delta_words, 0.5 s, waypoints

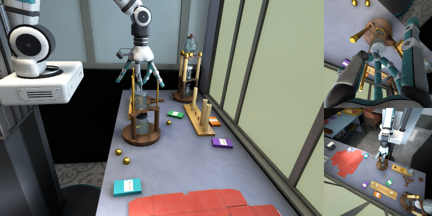R -80 250 782, 0 100 -1, 22 1 98, 9, tips 0 -11 146, 95 -31 143, 8 11 147, -8 11 146, -100 -32 140. Base. Camera 531, 2 43 90, 100 -4 0

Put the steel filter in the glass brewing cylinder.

R down 44 close 9t500508495i504499497m495493496r506493495l500500500 B500500500
